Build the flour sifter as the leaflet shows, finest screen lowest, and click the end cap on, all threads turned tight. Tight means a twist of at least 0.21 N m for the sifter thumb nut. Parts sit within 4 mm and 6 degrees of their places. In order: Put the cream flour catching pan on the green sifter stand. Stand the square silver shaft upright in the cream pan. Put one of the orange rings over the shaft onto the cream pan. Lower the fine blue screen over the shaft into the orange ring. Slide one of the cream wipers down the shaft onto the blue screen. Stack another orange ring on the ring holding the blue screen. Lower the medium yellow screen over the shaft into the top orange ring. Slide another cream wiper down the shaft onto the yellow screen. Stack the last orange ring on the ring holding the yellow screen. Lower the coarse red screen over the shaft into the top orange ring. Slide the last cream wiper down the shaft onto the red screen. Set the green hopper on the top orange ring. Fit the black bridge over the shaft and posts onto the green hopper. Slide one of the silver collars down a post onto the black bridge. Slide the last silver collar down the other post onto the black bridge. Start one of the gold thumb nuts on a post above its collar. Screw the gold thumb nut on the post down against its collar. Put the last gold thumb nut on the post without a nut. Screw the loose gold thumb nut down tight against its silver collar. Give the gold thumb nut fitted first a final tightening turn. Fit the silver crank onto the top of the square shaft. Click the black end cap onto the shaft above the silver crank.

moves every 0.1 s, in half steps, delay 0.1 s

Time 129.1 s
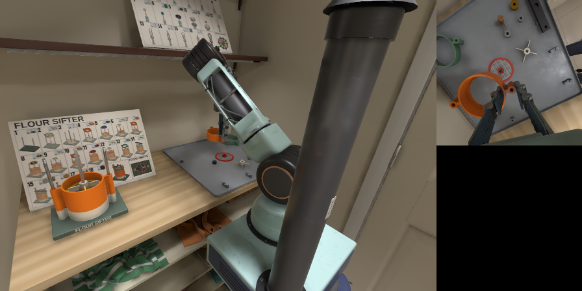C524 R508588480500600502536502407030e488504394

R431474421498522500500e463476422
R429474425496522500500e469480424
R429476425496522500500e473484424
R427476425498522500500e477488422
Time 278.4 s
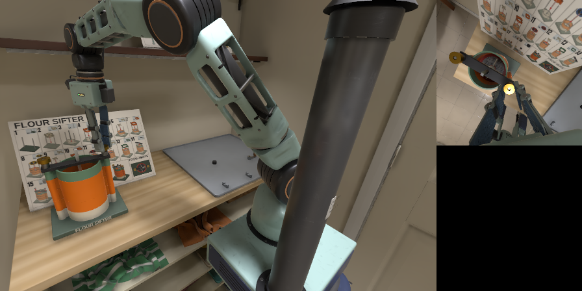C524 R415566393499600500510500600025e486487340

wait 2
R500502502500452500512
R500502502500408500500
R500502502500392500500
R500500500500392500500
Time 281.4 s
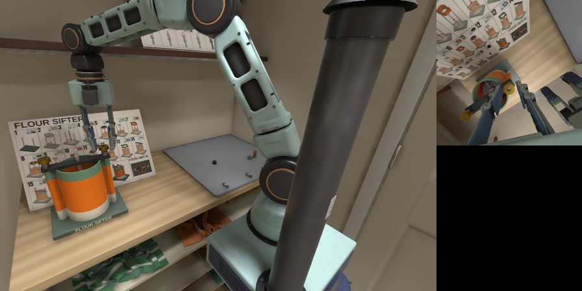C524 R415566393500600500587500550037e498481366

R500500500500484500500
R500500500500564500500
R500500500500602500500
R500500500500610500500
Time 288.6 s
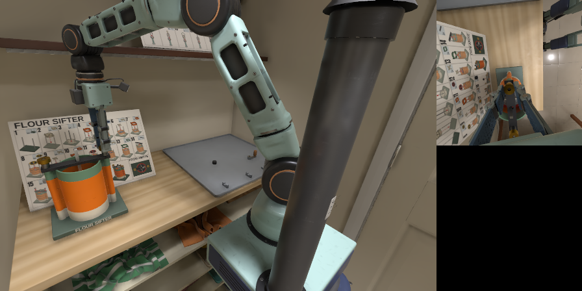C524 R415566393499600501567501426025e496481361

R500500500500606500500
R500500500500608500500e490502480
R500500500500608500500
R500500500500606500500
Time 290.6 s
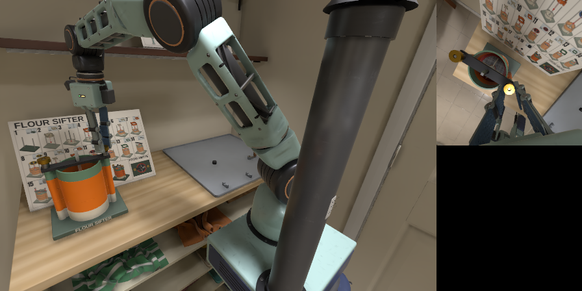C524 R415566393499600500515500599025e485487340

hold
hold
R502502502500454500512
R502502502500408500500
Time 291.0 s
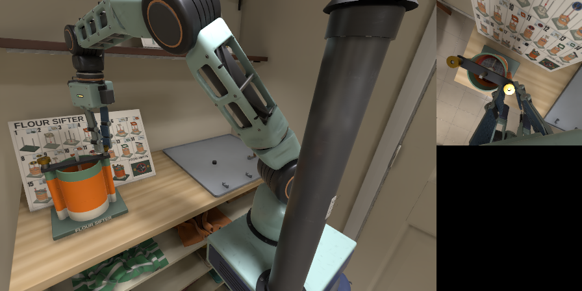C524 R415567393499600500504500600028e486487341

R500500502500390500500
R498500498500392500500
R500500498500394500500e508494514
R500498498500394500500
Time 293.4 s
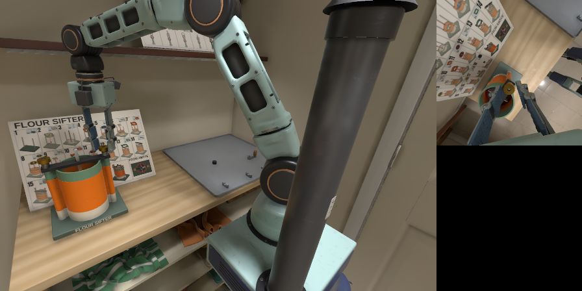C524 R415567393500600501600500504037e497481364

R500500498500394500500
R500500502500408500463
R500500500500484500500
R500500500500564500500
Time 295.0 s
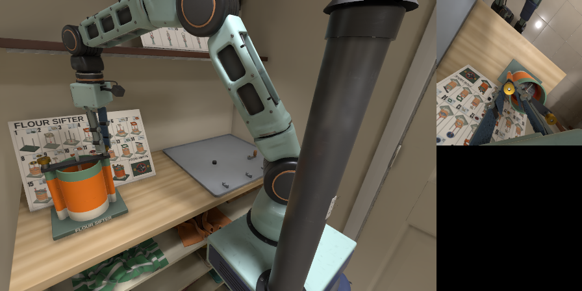C524 R415567393500600501483501401025e494482356

R500502500500608500500
R500502502500608500500
R500502502500608500500
R500502502500608500500
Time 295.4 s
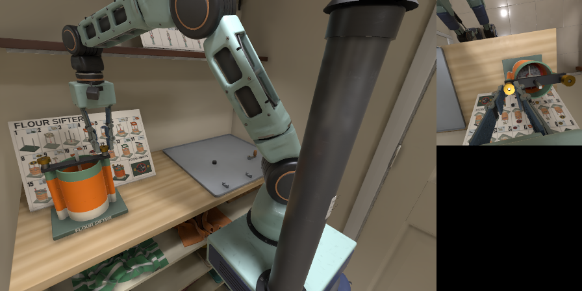C524 R415567393500600501423500437025e492482354

R500502502500608500500e490506478
R500502502500606500500
R500502502500606500500
R500502502500608500500
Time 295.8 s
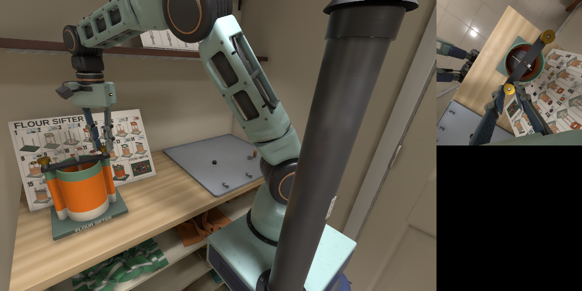C524 R415567393499600500403499523025e490484349

R500502502500608500500
R500502502500608500500
R500502502500606498500e486512474
R500504502500606498500
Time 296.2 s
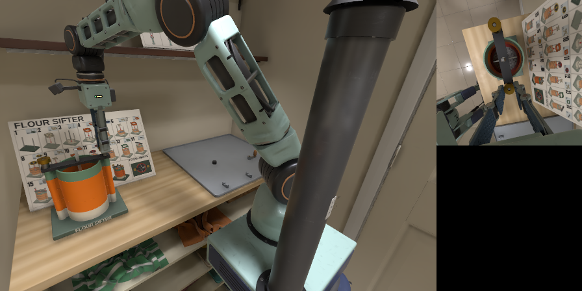C524 R415567393499600500442499581025e489484346

R500504502500608498500
R500504502500600498500
R500504502500562498500
hold
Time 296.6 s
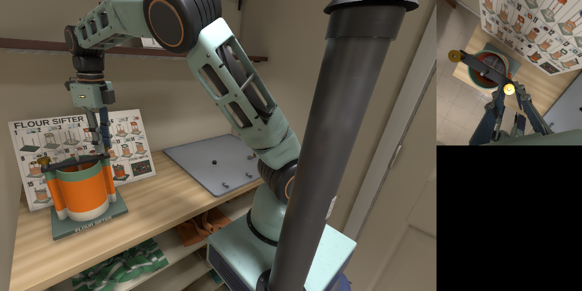C524 R415567393499600500515500599025e485487341

hold
R500502502500500500500
hold
hold
R500502502500454500512
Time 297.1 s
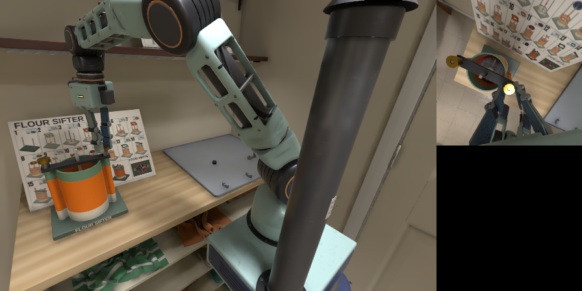C524 R415567393499600500517500599025e485487340

R500502502500408500500
R500502502500392500500
R500500498500390500500
R500500498500392500500
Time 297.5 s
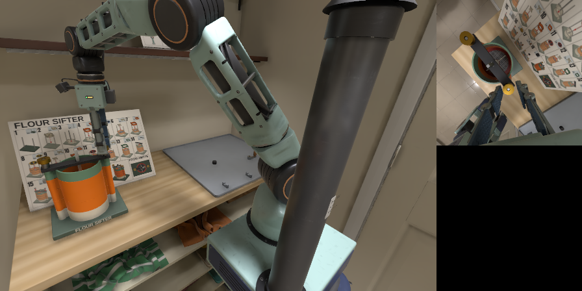C524 R415567393500600500454500589037e488485345

R500498498500392502500e512492514
R500498500500394502500
R500500500500392500500
R500500500500392500500
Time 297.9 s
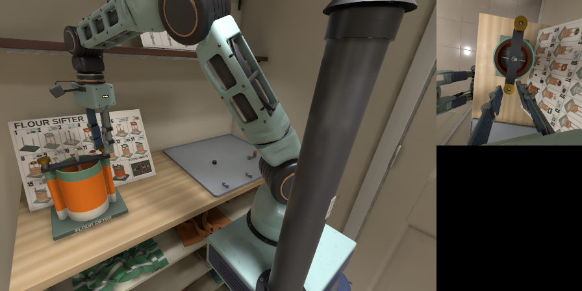C524 R415567393499600501404499527037e490484349

R500500500500392500500
R500500500500394500500
R500500500500392500500
R500500500500392500500
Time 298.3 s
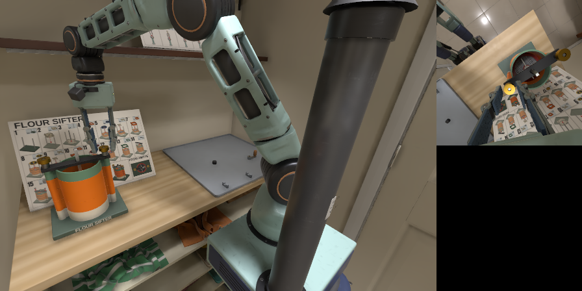C524 R415567393499600501414500449037e493482353

R500500500500392500500
R500500500500394500500
R500498500500392500500e504498510
R500498500500392500500
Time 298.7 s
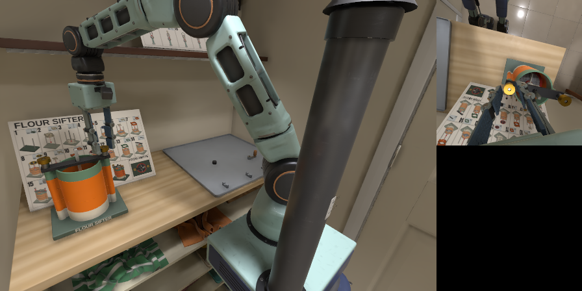C524 R415567393499600501479501402037e494482357

R500500500500392500500
R500500500500392500500
R500500500500392500500
R500500500500392500500
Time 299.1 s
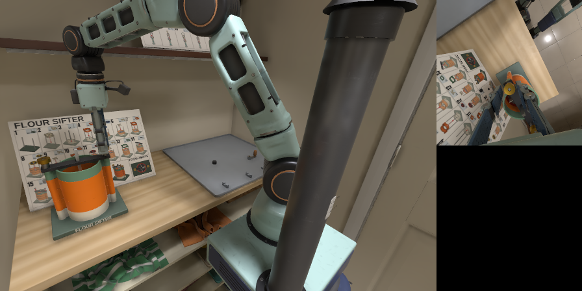C524 R415567393499600501549501413037e495481359

R500500500500392500500
R500500500500392500500
R500500500500408500463
R500500500500480500500
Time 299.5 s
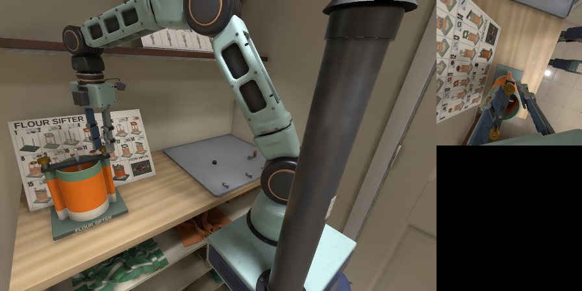C524 R415567393499600501597501476037e497481363

R500500500500558500500
R500500498500592500500e492500480
R500500498500598500500
R500500498500598500500
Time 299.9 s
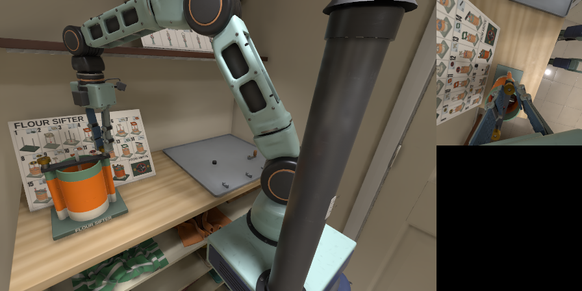C524 R415567393499600500590501456025e496481362

R498500500500600500500
R498500500500598500500
R498502500500598500500
R498502500500598500500
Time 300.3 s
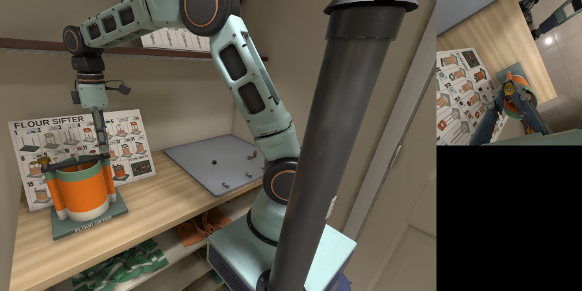C524 R415567393499600501527501404025e495481358

R498502500500598500500
R498502500500598500500
R498502502500598500500e490504480
R498502502500598500500
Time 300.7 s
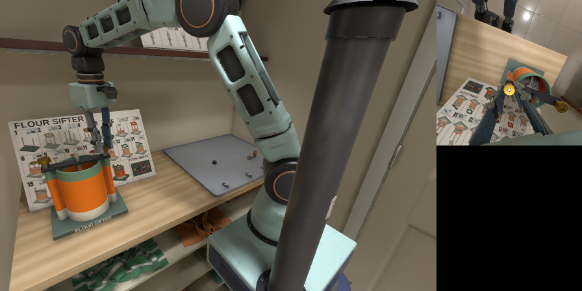C524 R415567393499600501463500407025e494482356

R498502502500600500500
R498502502500598500500
R500502502500592500500
R500502504500556500500
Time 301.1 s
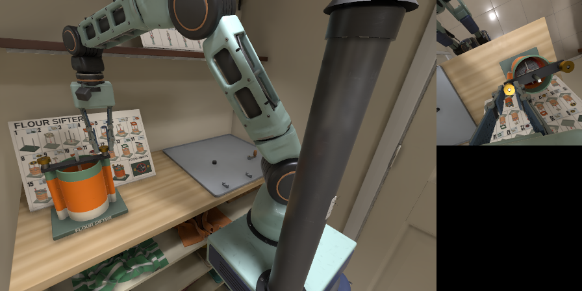C524 R415567393499600500410500457025e492483352

R500502504500520500500
hold
hold
R500502504500528500500
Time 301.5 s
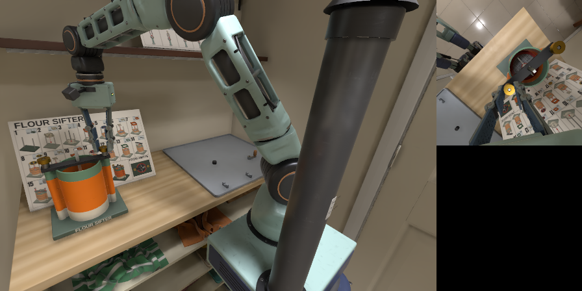C524 R415567393499600500402499481025e491483351

R500502504500556500500
R500502504500566500500
R500502504500566500500e490506484
R500502504500566500500
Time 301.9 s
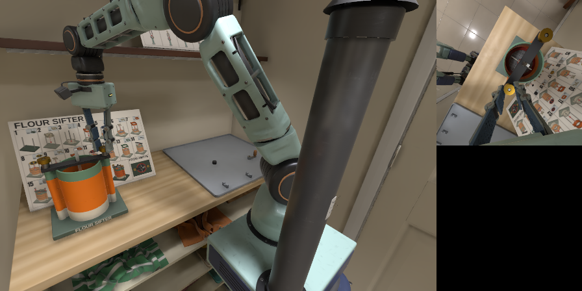C524 R415567393499600500402499519025e490484349

R502502504502568500500
R502502504502568498500
R502502504500562498500
R502502504500540500500
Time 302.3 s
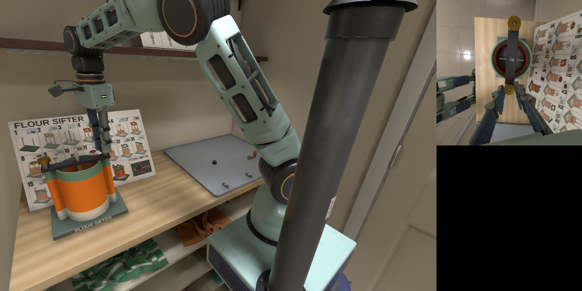C524 R415567393499600500419499559025e489484346

hold
hold
R502502502502502498515
hold
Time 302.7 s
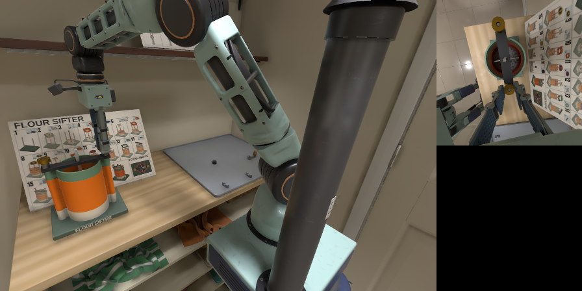C524 R415567393499600500430499572025e488485346

R500502502500502500500
R500500500
R500498500500498500500
R500484500500490500500
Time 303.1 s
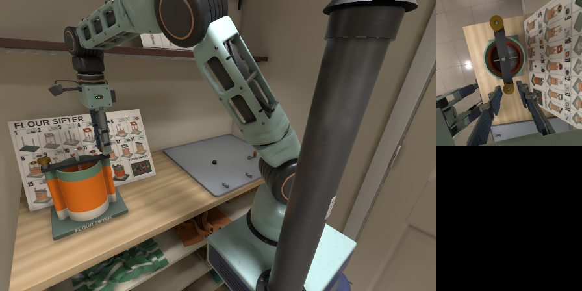C524 R415567393499600500431499572040e488485346

R500468500500480500500
R496456496500472500500
R488452490500466500500
R474464480500464500500
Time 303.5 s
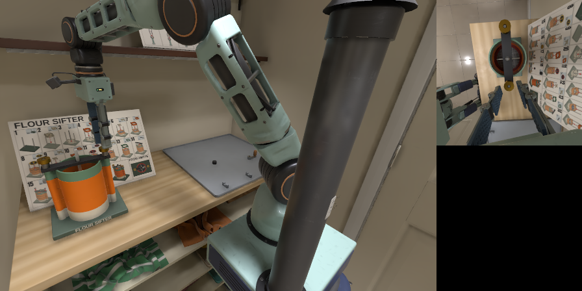C524 R414560393499600501420499560040e490484347

R460480468500462500500
R448494458500462500500
R442500454500464500500
R440500452500462500500
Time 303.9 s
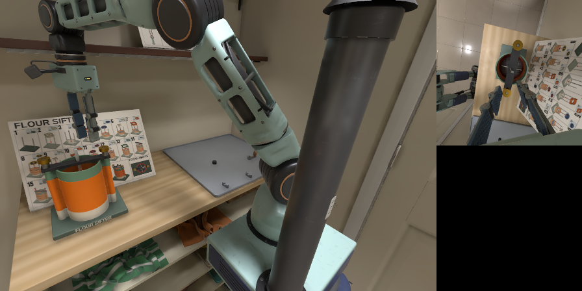C524 R407556387499600501407499538040e486487347

R440500452500462500500
R442502454498464500500
R446506458498466502500
R460512470500470502500
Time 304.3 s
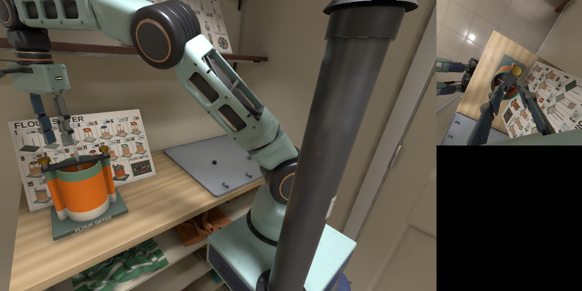C524 R393556376500600501400500510040e476495348

R476516482500476500500
R486520490500480500500
R492524494498480502500
R498528496498482502500
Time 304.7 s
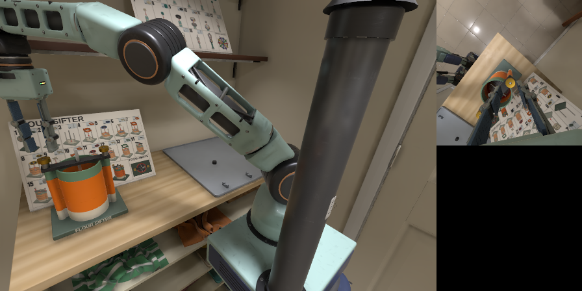C524 R387560371500600501401500488040e471501348

R500528500500482500500
R500528500500482500500
R500526500500484500500
R500514500
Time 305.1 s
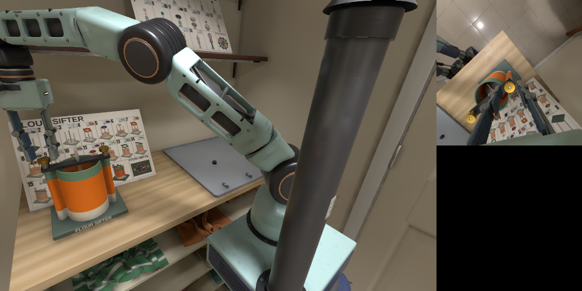C524 R387565371500600500403500476040e472500348

R500504500
hold
R500500500500500500460
hold
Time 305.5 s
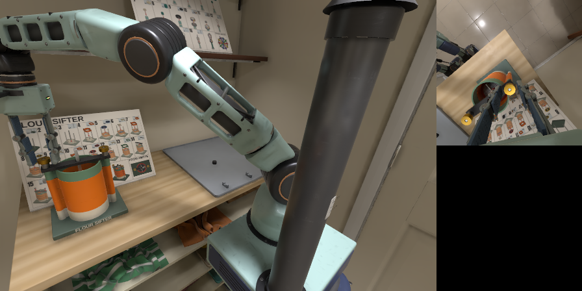C524 R387567371500600501404500473040e472500347

hold
hold
hold
hold
